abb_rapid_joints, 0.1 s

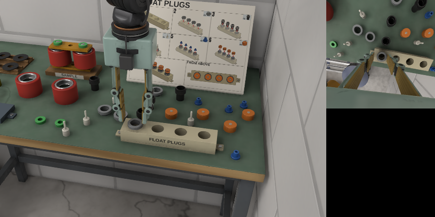R joints 28 41 106 0 33 -31, 695 -357 83, 0 0 -100, 5 -100 0, 53. Torso joints 163. Base. Camera -65 -571 661, 80 14 -58, 18 -98 2
MoveAbsJ [28.2,41.2,105.8,0.0,33.2,-30.8], vmax, fine, tool0;
g_MoveTo 53.0;
Set_torso [163.0];
Set_base [0.0,0.0,0.0];

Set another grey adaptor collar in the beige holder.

MoveAbsJ [25.5,40.6,104.8,0.0,34.8,-36.2], vmax, fine, tool0;
g_MoveTo 55.2;
Set_base [0.0,0.1,0.0];
